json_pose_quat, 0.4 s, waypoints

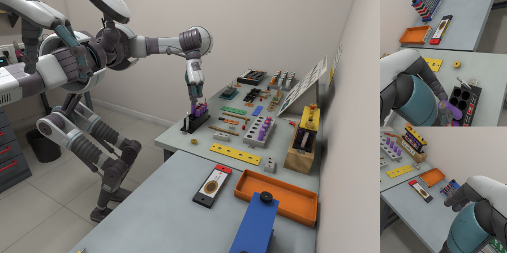R 340 -543 1161, 1 0 -100, 100 1 1, 119, tips 21 -14 152, 30 130 154, 6 130 155. L 576 -79 929, -2 12 -99, -50 86 11, 6, tips 21 -39 153, 24 -75 155, 9 -56 79. Base. Camera 733 -971 1296, -16 86 -49, 98 20 2
{"right": {"position": [0.340, -0.543, 1.161], "rotation": [0.002, 0.704, 0.710, 0.003], "gripper": 0.119, "thumb": [0.021, -0.014, 0.152], "index": [0.030, 0.130, 0.154], "middle": [0.006, 0.130, 0.155]}, "left": {"position": [0.576, -0.079, 0.929], "rotation": [0.006, -0.261, 0.964, 0.060], "gripper": 0.006, "thumb": [0.021, -0.039, 0.153], "index": [0.024, -0.075, 0.155], "middle": [0.009, -0.056, 0.079]}, "base": [0.000, 0.000, 0.000]}

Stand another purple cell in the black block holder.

{"right": {"position": [0.341, -0.542, 1.161]}, "left": {"position": [0.576, -0.078, 0.926], "gripper": 0.000, "thumb": [0.024, -0.053, 0.149], "index": [0.026, -0.063, 0.151], "middle": [0.009, -0.055, 0.080]}}
